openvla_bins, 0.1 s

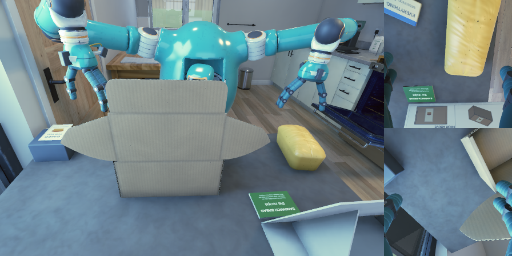R -284 -79 566, -4 86 51, 89 26 -36, 116, tips 0 -67 145, 12 66 146, -12 66 146. L 383 -81 717, -9 87 49, 100 10 1, 126, tips 0 75 145, 12 -74 146, -12 -74 147. Base. Camera 498, 4 -86 -50

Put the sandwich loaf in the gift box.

128 128 128 128 128 128 235 128 128 128 128 128 128 128 128 128 132 127 130 128 128 128 255 128 128 128 128 128 128 128 128 128 128 128 128
